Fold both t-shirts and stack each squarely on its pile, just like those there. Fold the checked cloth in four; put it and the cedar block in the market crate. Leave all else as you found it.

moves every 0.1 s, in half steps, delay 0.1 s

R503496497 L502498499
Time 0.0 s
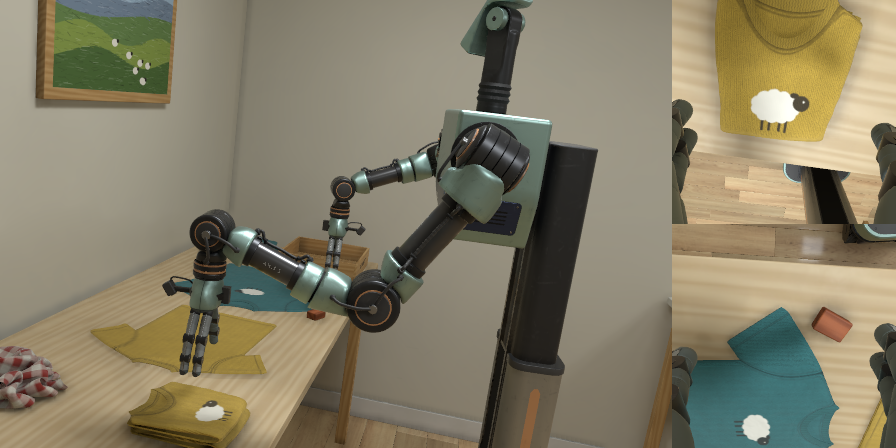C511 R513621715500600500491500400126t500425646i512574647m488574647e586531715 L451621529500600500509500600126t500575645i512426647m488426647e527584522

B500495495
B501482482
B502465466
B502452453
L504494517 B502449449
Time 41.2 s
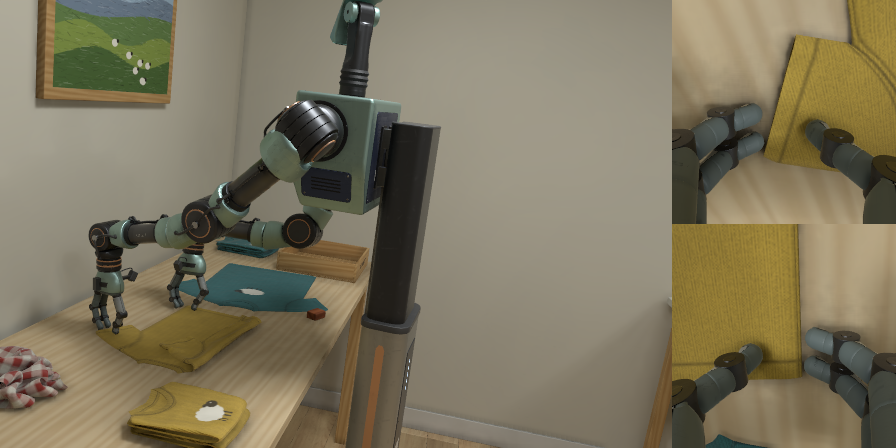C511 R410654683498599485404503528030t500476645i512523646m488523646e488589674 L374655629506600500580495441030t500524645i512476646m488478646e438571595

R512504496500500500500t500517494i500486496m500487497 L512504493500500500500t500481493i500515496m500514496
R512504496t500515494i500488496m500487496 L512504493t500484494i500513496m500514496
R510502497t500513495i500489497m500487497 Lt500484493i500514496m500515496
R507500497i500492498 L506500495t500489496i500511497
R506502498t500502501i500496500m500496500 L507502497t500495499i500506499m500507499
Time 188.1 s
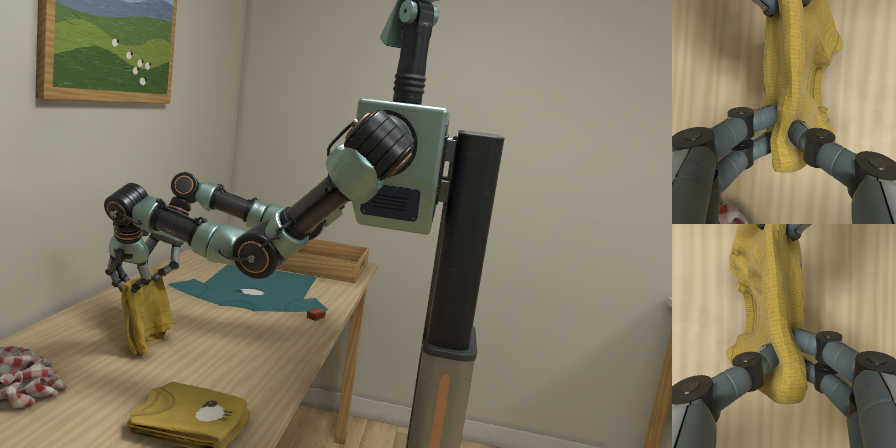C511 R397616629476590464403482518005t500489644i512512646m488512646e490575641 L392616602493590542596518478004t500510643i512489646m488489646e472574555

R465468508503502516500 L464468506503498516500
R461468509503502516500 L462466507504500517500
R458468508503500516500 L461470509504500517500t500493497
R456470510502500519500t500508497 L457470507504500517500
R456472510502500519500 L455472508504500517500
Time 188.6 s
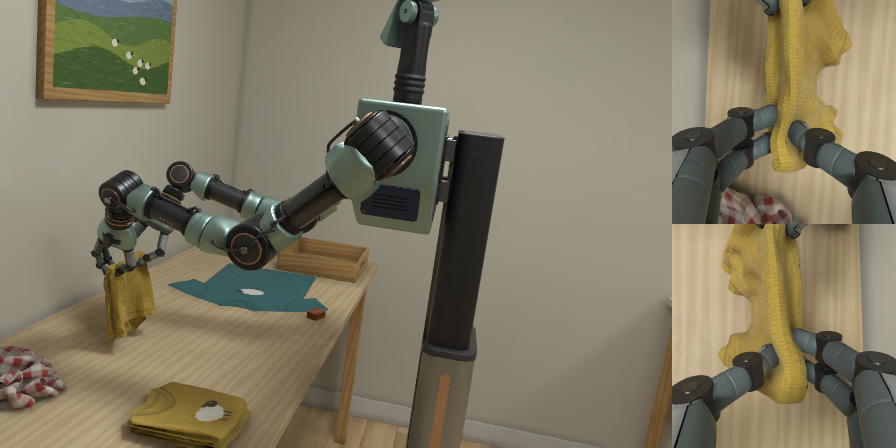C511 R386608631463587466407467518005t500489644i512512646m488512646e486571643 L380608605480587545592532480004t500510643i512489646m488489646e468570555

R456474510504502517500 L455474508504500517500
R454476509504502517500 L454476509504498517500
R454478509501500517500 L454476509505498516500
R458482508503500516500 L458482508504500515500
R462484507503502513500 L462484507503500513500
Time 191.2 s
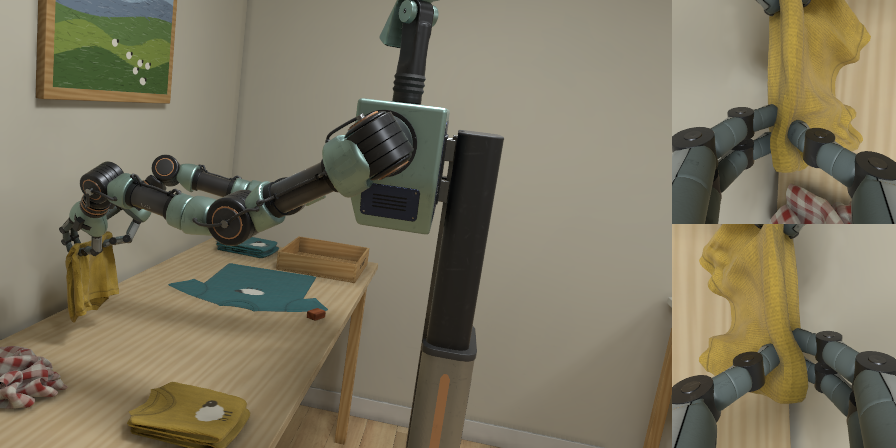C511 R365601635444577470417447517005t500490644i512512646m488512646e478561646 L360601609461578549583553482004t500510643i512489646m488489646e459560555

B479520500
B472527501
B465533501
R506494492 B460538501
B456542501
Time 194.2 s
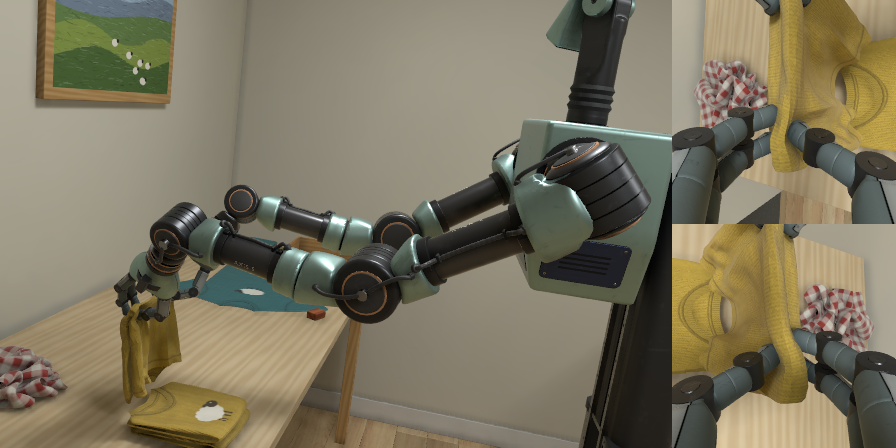C511 R426601547445577469417447517005t500490644i512512646m488512646e539561559 L421601521461578549583553483004t500510643i512489646m488489646e521560468

hold
hold
hold
hold
R500500500 L500500500
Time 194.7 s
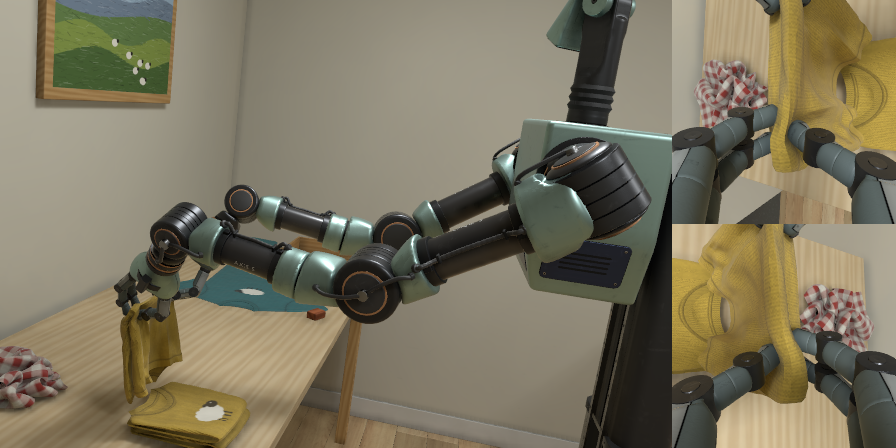C511 R426601547445577469417447516005t500490644i512512646m488512646e539561559 L421601521461578549583553483004t500510643i512489646m488489646e521560468

R496502498500500503500 L496502498500500503500
R492506499501500504500 L490506498501500504500
R489512499501500504500 L487510497502498506500
R487518497502500506500 L486516496503498507500
R489522499502500509500 L487522497502500509500
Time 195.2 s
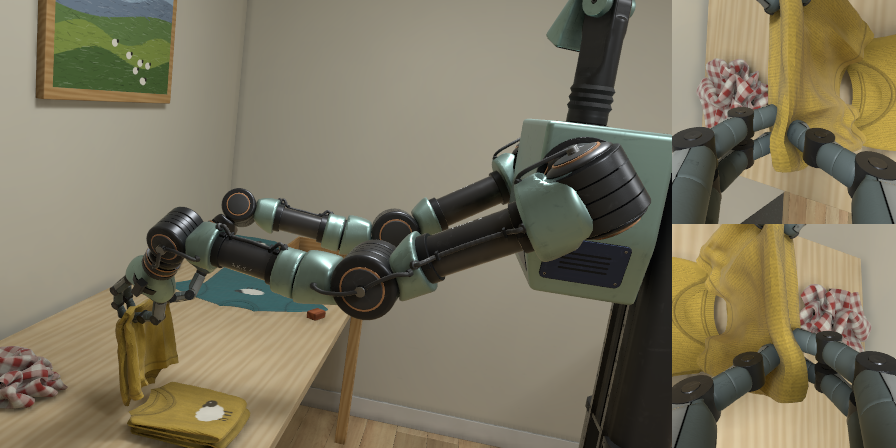C511 R423603547443576470418445516005t500490644i512512646m488512646e537559560 L418603520458576549582555484004t500510643i512489646m488489646e519559467

R493524498502500509500 L493524498502500509500
R500526500502500509500 L500526497502498509500
R506528498501500507500 L506530498501500507500
R509530498501500507500 L509528498501500507500
R513528497 L513526497
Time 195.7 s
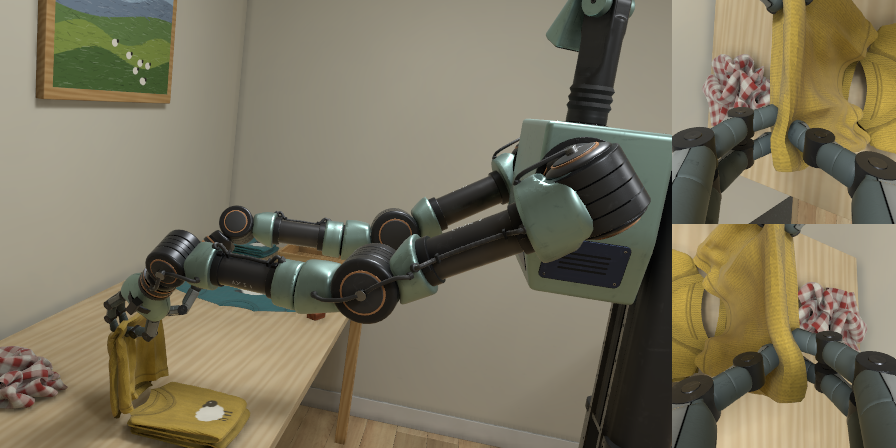C511 R422611547438573471422439515005t500490644i512512646m488512646e538561559 L416611520453573550578561485004t500510643i512489646m488489646e520561466

R519524498500500500500 L517524496502500499500
R525516495499500496500 L525516495501500494500
R532516495498500491500 L531516493498500491500
R533514493500500490500 L533514493498500491500
R533514493498500488500 L533514493498500491500
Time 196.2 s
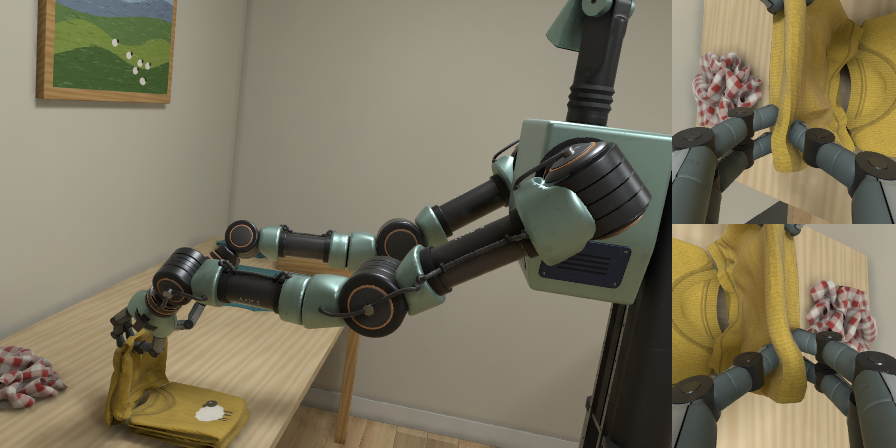C511 R426617546439574470421441516005t500490644i512512646m488512646e541565559 L421617519455574550579559485004t500510643i512489646m488489646e523565466

R533514493498498491500 L533516493498500491500
R532514495497498493500 L530514496500500490500
R530514496497500493500 L530514496501502492500
R527512496498500494500 L527510496501502494500
R525510495498498494500 L526510494501500494500
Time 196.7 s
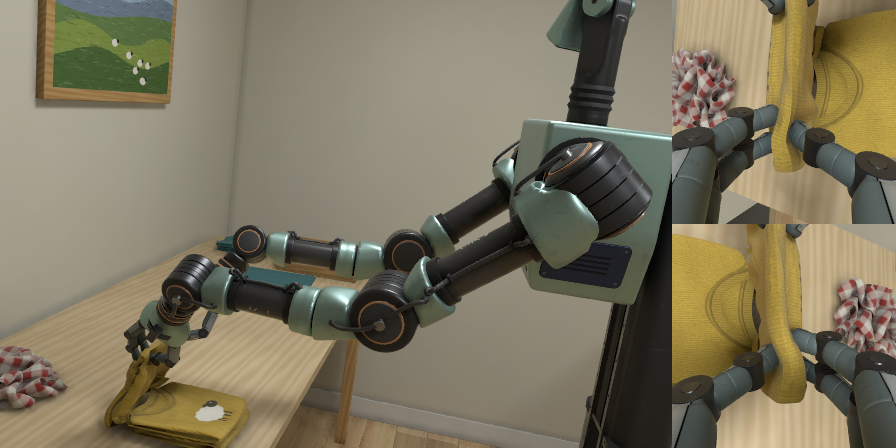C511 R434621545446578468416449517005t500490644i512512646m488512646e546571557 L429622518462578550584552484004t500510643i512489646m488489646e528571465

R522508495 L522508495501500494500
R516504497497500497500 L517504496
R513504497 L512502498
L507500499499500498500
hold
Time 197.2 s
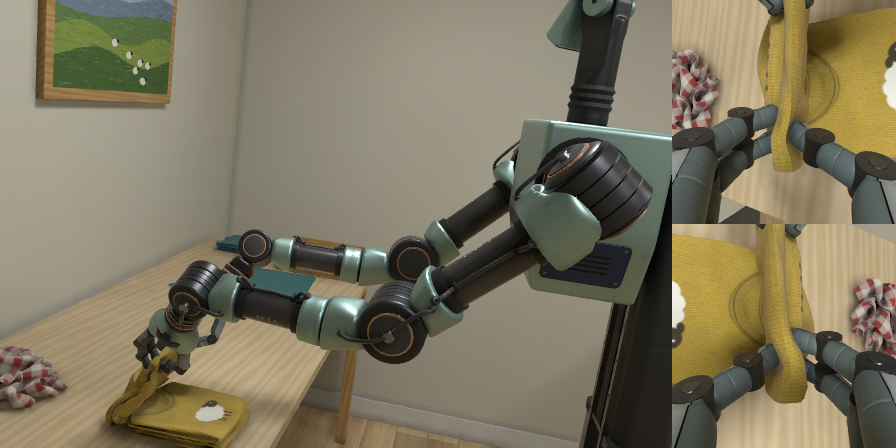C511 R438624544449579467414451517005t500490644i512512646m488512646e548572557 L433624517464579550586549484004t500510643i512489646m488489646e531573465

R503496500
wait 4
L502496499
hold
hold
hold
R507498499 L509496498
R513498497499500498500 L513496497502502499500
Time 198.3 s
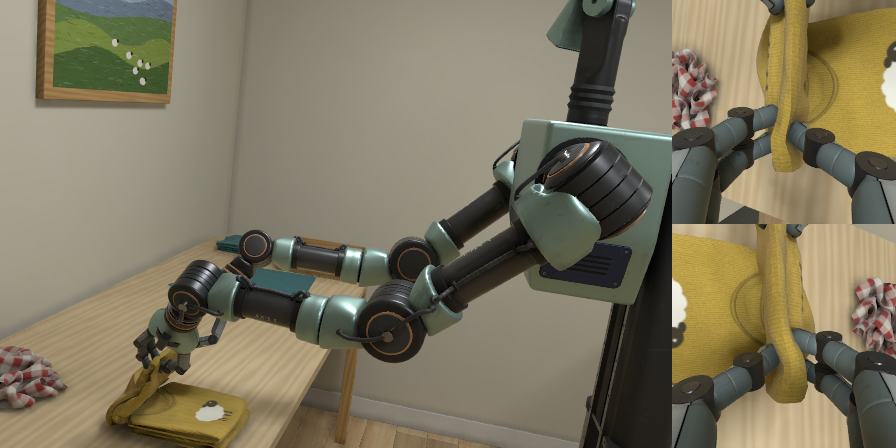C511 R438624544449579467414451517005t500490644i512512646m488512646e548573557 L433624517465579550586548484004t500510643i512489646m488489646e531573465

R522498495499498496500 L520498496502502496500
R526496494498498494500 L526498494502502496500
R529498494496498495500 L531498493502502493500
R531496493496500495500 L532498495502502493500
R532498495496498495500 L531498493502500493500
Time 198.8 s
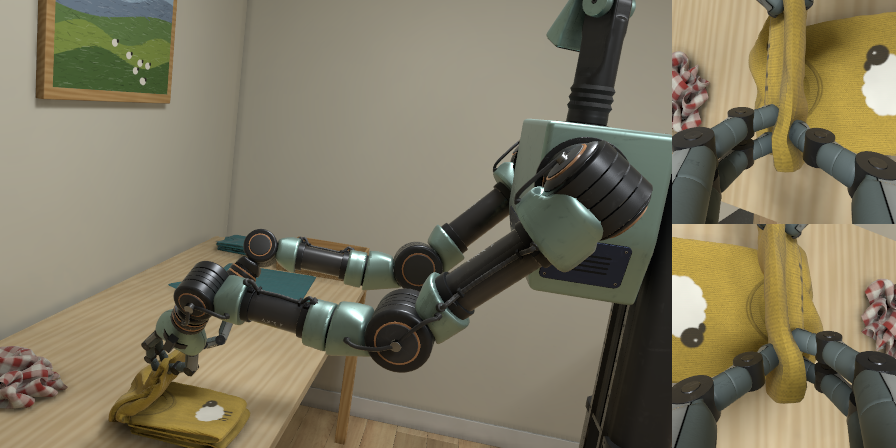C511 R444624543452580464412455517005t500489644i512512646m488512646e552576556 L438623516469580551588545483004t500510643i512489646m488489646e534576464

R529498494496498495500 L532498495501500494500
R530500496498498494500 L531500493501502494500
R532502495498500494500 L532504495501502494500
R529506494 L529506494
R529508494497500497500 L529508494502500496500
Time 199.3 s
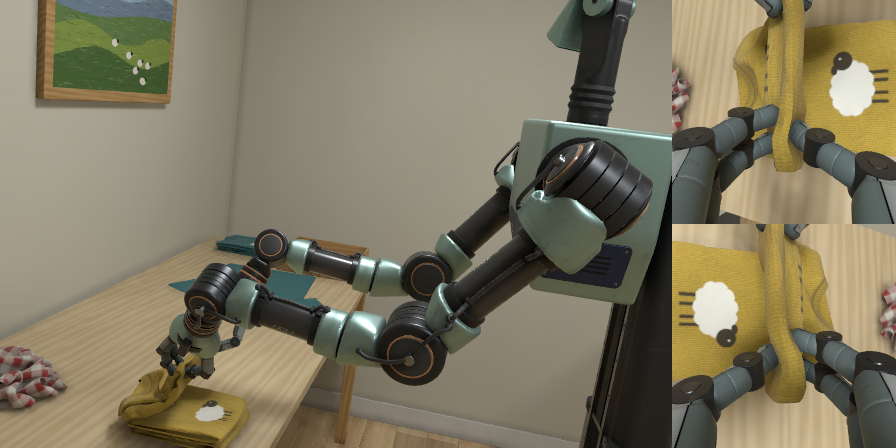C511 R451624541456581462410459517005t500489644i512512646m488512646e557580555 L446624514473581552590541483004t500510643i512489646m488489646e540580463

R527510496497498497500 L527510496501500494500
R525510495499498496500 L525510495
R520508496499500496500 L519508498500502497500
R513504497 L513504497
R509502498 L509502498
